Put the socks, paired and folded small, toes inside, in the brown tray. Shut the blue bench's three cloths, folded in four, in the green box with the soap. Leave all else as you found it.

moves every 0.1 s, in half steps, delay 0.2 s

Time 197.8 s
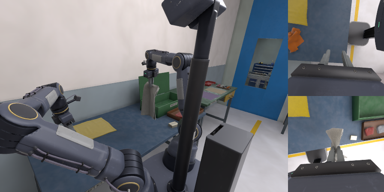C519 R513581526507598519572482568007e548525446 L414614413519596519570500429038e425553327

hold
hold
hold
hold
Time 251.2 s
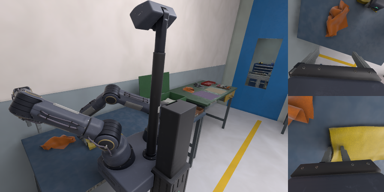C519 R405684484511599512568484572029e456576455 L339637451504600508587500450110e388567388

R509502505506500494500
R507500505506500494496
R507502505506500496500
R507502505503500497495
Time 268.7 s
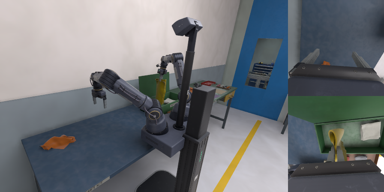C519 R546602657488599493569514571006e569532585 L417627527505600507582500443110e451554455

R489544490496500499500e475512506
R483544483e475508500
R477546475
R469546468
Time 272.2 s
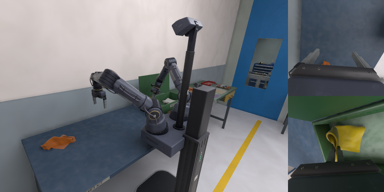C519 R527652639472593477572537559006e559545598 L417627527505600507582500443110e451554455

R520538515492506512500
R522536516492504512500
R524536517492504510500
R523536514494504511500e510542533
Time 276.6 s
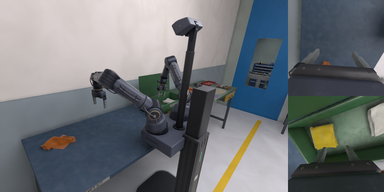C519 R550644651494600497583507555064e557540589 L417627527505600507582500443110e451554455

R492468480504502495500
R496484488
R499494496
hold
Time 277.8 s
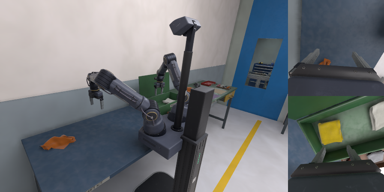C519 R541635640499600500584500554070e551534575 L410627521504600507582501443110e446554450

B501563500
B501568500
B501571501
B501572501
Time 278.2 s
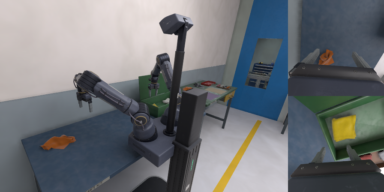C519 R524635624500600500584500554070e536534560 L393627505504600507582500443110e431554435

B501572500
B501569500
B501567500
B501563500
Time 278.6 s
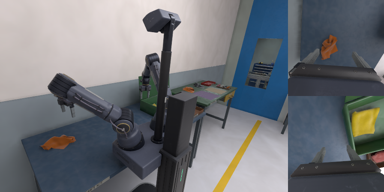C519 R503634603500600500584500554070e514534539 L372627484505600507582500443110e410554414

B501556500
B501549500
B501539501
B501530500
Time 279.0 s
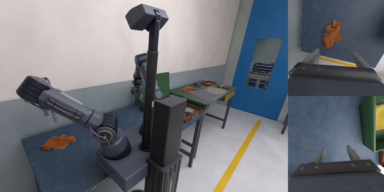C519 R484634585500600500584500554070e496534521 L354627466505600508582500443110e391554396

B501519500
hold
hold
hold
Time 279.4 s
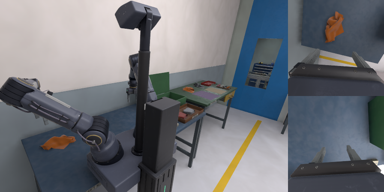C519 R476634578500600500584500554070e486534512 L346627459505600507582500443110e381554387

hold
hold
hold
hold
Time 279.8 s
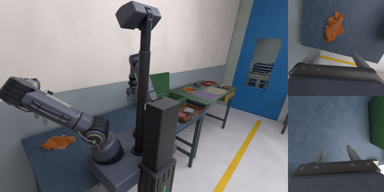C519 R477635578500600500584500555070e486534512 L346627459505600507582500443110e381554387

hold
R490500482500496500496 L496504494500500500497
R476502464500492500493 L489510490500500500494
R465502448500488500500 L481514487
R461504442500486500490 L479514486502500501491
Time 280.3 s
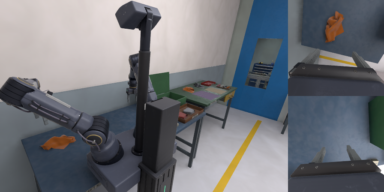C519 R476635577500600500583500555070e486534511 L346627459505600507582500443110e381554387

R453506435500484500500 L478516484
R448506431500484500496 L476518483501500498497
R444508425500482500500e484494456 L474520483501500498500
R442508424500482500497e479496457 L472522482503500499497
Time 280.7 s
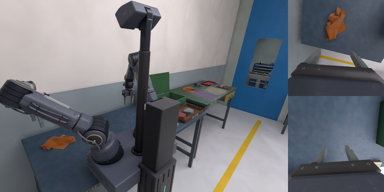C519 R467636565500600500578500563060e485531504 L341631456505600508582501443100e380557386

R440510424498482499500e478498459 L471524481
R436510423497482501497e480500461 L469524479500500500496
R435512424500482500500 L469524479500500500500
R438510429500482500497 L471522481502500501497
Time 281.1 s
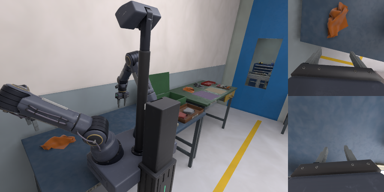C519 R455637550500600500569500572053e482530495 L335635452506599509582500443094e377561385

R436510429499482502500 L471522481
R435512431499482502500 L471524481500500500497
R431514429500482500500 L471522481501500498500
R428516426500480500495e463520461 L472522482503500499496
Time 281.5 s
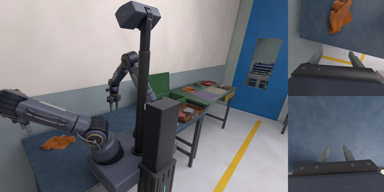C519 R441640535500600500559500581047e477531487 L328641448506599510582500443087e374565384

R425516423499480502500e461524461 L472522482
R425518423499480502500e460526463 L475522481500500500497
R426520426499480502500e461528467 L476518483500500500500
R426520426500482500495e461532467 L477516486500500500497
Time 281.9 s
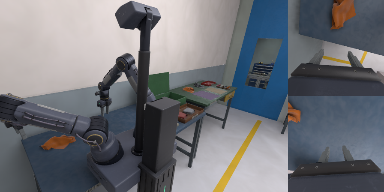C519 R425643520500600500547499588042e470534479 L321646444508599511582500443080e372570384

R428520426500482500500e460536469 L479514486
R433520432499482502500e461536472 L485512488500500500496
R439522438497484501500e462538474 L488508492
R440524441499486502496 L492508493502500501500
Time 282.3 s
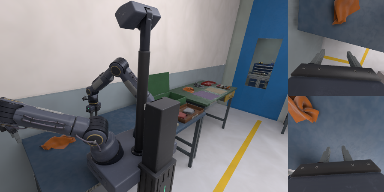C519 R409648504501600501535499594037e462541472 L316650441508599511582499443074e370575385

R446524449499488502500 L497504497
R446524449499490502500
R446526456500490500500 L502496501
R444528455502490501500
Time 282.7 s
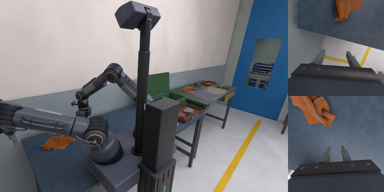C519 R397652493500600500526500597033e455548467 L314652440508599511582500442070e369577385

R445530457502490501500
R447532458501490503496
R447532463499490502500
R449532465500492500495
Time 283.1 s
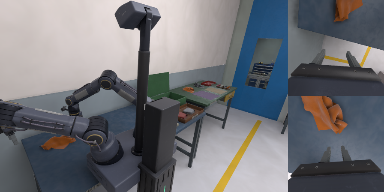C519 R385658484501600501519499598033e448558463 L313652440508599511582500442070e369577385

R452530468502492501500
R457528472502492501500
R462526476
R469524481501496503497
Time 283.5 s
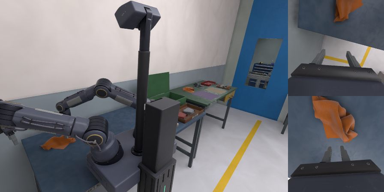C519 R373666475501600502511498599028e441571462 L313652440508599511582500442070e369577385

R476518485501496503500
R482512490
R491508495
R499502497
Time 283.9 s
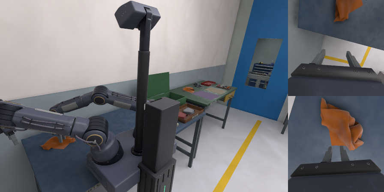C519 R365671471500600503508497600025e437581462 L313652440508599511582500442070e369577385

hold
hold
hold
R504512501500498500500
R504526501498498499500
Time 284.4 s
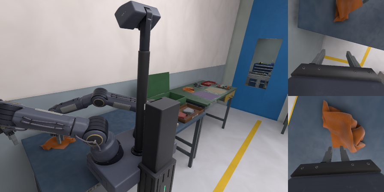C519 R364672470500600503508497600025e437584463 L314652440508599511582500442070e369577385

R504534501498498499500
R504530501
R506532502499498502500
R506530502
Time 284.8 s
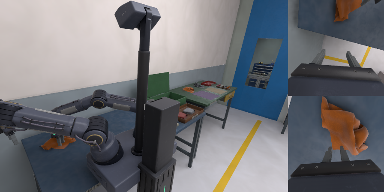C519 R364678470501600502506498600025e436587464 L313652440508599511582500442070e369577385

R504522501
R502514501
R502508501
R502506501500500500497
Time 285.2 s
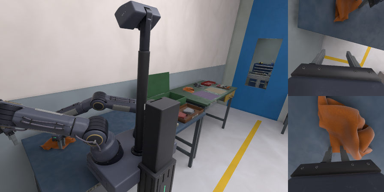C519 R364684471500600502505498600025e435590464 L314652440508599511582500442070e369577385

R504504501
R505504504500500500493e498512493
R504504506e499510496
R506504506500500500497
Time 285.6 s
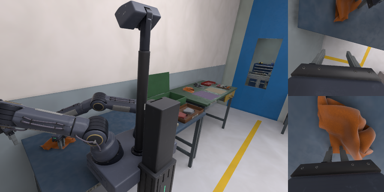C519 R364684471500600501505499600018e435592464 L314652440508599512582500442070e369577385

R506504506
R506504506503500499495
R504504508
R504504508503500499497
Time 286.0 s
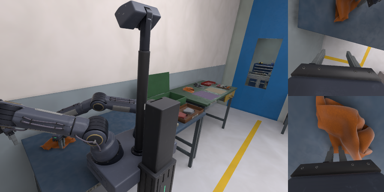C519 R364684472500600501505499600011e435592464 L314652440508599511582500442070e369577385

R506504508
R506504506502500501497
R506504506
R506504506503500499507
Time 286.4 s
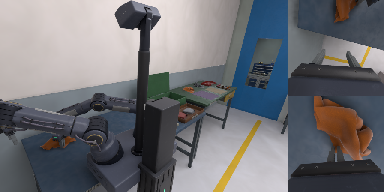C519 R364684473500600502505498600000e435592464 L314652440508599511582500442070e369577385

R504504506503500499500
R505504504
hold
R506504500500500500495
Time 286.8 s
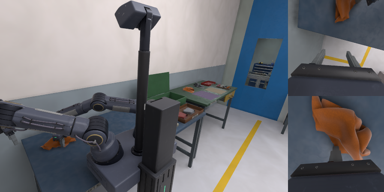C519 R364684473500600503505497600000e435592464 L314652440508599511582500442070e369577385

hold
hold
hold
hold
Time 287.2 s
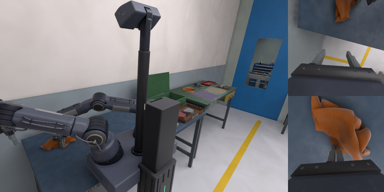C519 R364684474500600503505497600000e435592464 L314652440508599511582500442070e369577385

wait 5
R504504499496500499500
R506504500494500500500
R510504497
R515504493
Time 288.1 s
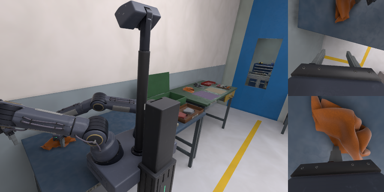C519 R364684474500600502505498600000e435592464 L314652440508599511582500442070e369577385

R522504485
R529504478
R533504473
R535504472
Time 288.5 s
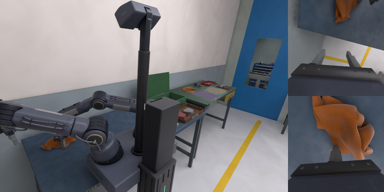C519 R366684472500600501505499600000e435589464 L314652440508599511582500442070e369577385

R535504472
R534504476
R527504482
R521502488498500499510
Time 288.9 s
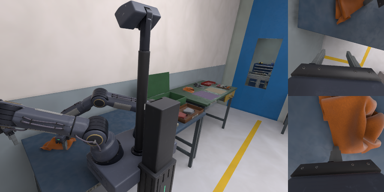C519 R371684467499600501505499600000e438583459 L314652440508599511582500442070e369577385

R514496496498500499508
R509488503498500499512
R506478508
R502472511500500500521
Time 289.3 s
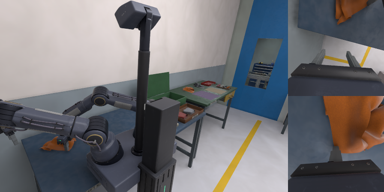C519 R375684464500600500505500600000e439580457 L313652440508599511582500442070e369577385

R502474513
R504478514500500500525
R504482514
R504484512500500500509
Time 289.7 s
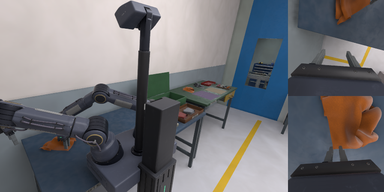C519 R375679467500600500505500600026e440576458 L314652440508599512582500442070e369577385

R505488510
R503490510
hold
hold
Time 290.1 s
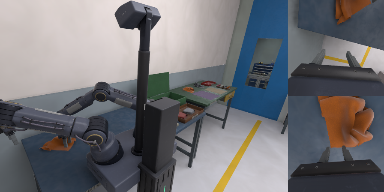C519 R376676469500600500505500600040e441574459 L314652440508599511582500442070e369577385

hold
R497510501
R492522506500496500497
R489530507
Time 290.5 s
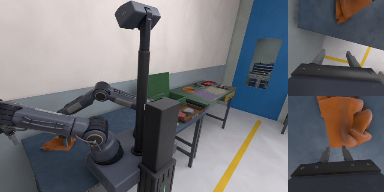C519 R375676470500600500505500600040e441574460 L314652440508599511582500442070e369577385

R488528504500496500500
R492522504
R499516502
R504512501
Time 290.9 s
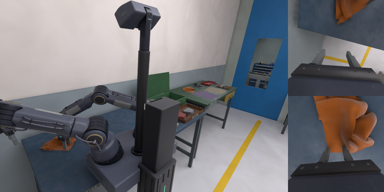C519 R373682471501600500502500600040e438580461 L313652440508599511582500442070e369577385

R504512499
hold
hold
R502506501500500500496
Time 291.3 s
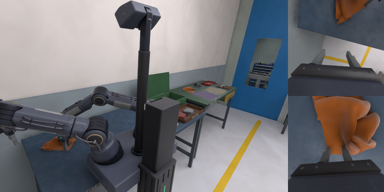C519 R373684471500600500502500600037e437582462 L314652440508599512582500442070e369577385

hold
hold
hold
R504506499500500500496
hold
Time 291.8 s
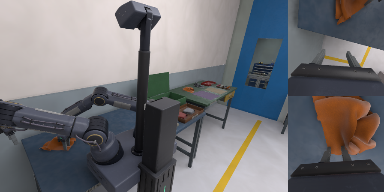C519 R372684471500600500502500600033e437582462 L314652440508599511582500442070e369577385

hold
hold
R504506501500500500495
hold
hold
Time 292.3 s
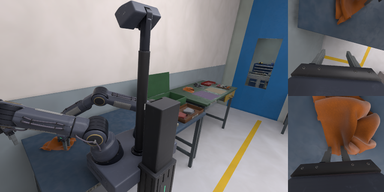C519 R372684471500600500502500600029e437582462 L314652440508599511582500442070e369577385

hold
R504506501500500500496
hold
hold
hold
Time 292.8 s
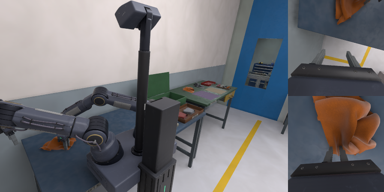C519 R372684471500600500502500600021e437582462 L314652440508599511582500442070e369577385

R504506499502500501495
hold
R506506502500500500500
hold
R506506502500500500496
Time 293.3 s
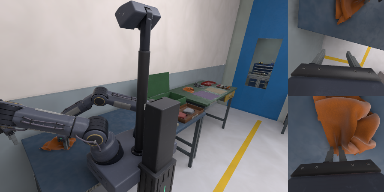C519 R372684471500600500502500600016e437582462 L314652440508599511582500442070e369577385

hold
hold
hold
R504506499500500500497
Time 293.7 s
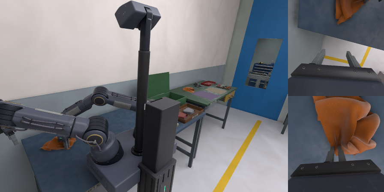C519 R372684471500600500502500600012e437582462 L314652440508599512582500442070e369577385

R504506499500500500497
hold
hold
R504506499500500500497
hold
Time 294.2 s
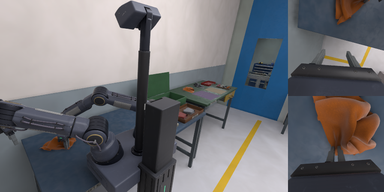C519 R372684471500600500501500600009e437582462 L314652440508599511582500442070e369577385

R506506500500500500503
hold
R504506499500502500495
hold
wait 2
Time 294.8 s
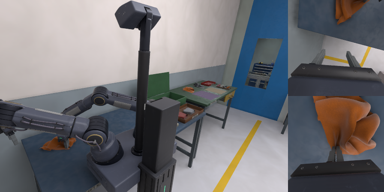C519 R372684471499600500502500600003e437582462 L314652440508599511582500442070e369577385

hold
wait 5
R509494503500496500500 L508496501497500501503
R514480507500492500500e506482496 L514494503497500501504
R518466508500488500500 L519492507497502501500
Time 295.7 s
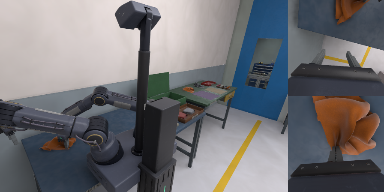C519 R372684471500600500502500600002e437582462 L314652440508599511582500442070e369577385

R520460509500486500500 L521490505497502501506
R524466510500486500500 L525490507497502503500
R525474513500484500500 L525490507497504503500
R529484514501482498500 L526490509497504503500e506492496
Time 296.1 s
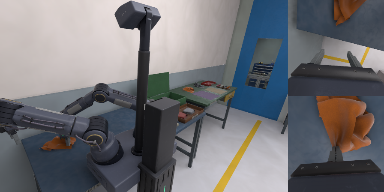C519 R375679472500600500495500600002e440575461 L316651441507599509581499442076e370574385

R532492518501482498500 L526490509497502503504
R540496518500480500500 L529490508497502503500
R546496520500476500500 L529488508497504503500
R552496522500474500500 L528488510497504503500
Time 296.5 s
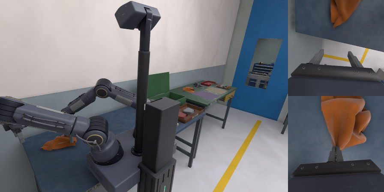C519 R381676475500600500483500598002e442569463 L321649442505600507580500440080e372571384

R555496525500472500500 L528488510495504502504
R555496524500472500500 L529490508495502502500
R557496524500472500500 L527490507497502503500
R555498524500474500500 L525490507497502503500
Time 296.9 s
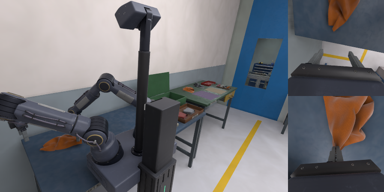C519 R389675479500600500468500595002e445561467 L326648444503600505579500438084e374567384

R553498523500474500500 L525490509497504503504
R550498522500476500500e513478517 L523490508
R547498518500478500500e512480515 L519492507497502501500
R539498516501482498500e512484515 L516494503
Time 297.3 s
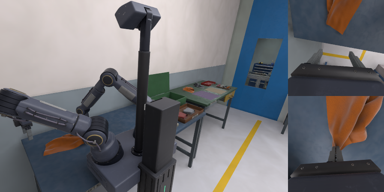C519 R401675485500600500448500585002e449555473 L331646446501600501577500437088e376563384

R531498513501486498500 L514496503497502501500
R519498507500492500500 L509496503
R508498501 L506496502500500500503
hold
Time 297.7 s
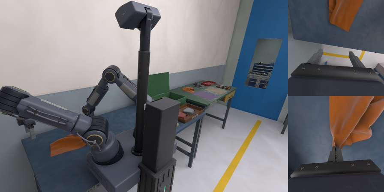C519 R409675488501600500437500577002e452551476 L334645447500600500577500436088e377562385

hold
hold
hold
hold
